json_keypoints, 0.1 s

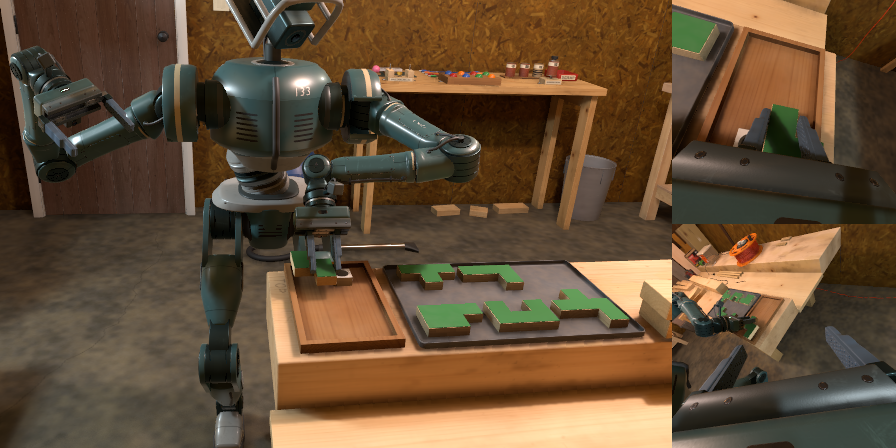R 343 -338 299, 56 65 -51, 65 -73 -21, 110. L 435 79 62, 71 0 -71, 1 -100 0, 38. Base. Camera 1476 -99 602, -90 17 -39, 16 99 5
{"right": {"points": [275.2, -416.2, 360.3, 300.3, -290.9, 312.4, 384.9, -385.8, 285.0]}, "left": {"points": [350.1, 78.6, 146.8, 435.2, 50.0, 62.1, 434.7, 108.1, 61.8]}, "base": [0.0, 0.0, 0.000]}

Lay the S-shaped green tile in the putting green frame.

{"left": {"points": [350.1, 78.6, 141.7, 435.2, 54.3, 57.0, 434.7, 103.7, 56.8]}}
